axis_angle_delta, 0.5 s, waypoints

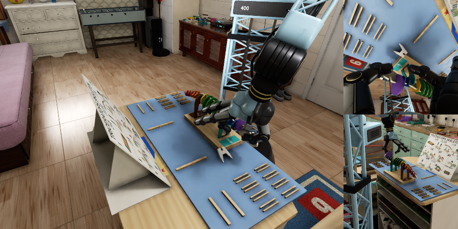R 710 73 921, -17 -22 -96, 4 -97 22, 35, tips 0 -30 158, 30 125 157, 0 28 161, -30 124 157. Base. Camera 1263 129 1348, -74 -38 -56, -46 89 -1

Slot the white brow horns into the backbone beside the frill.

position: -0.3 -3.0 -6.5; rotation: -0.18 0.21 -0.96 28.1; gripper: 3.5; thumb: 0.0 0.0 0.0; index: 0.0 0.0 0.0; middle: 0.0 0.0 0.0; ring: 0.0 0.0 0.0
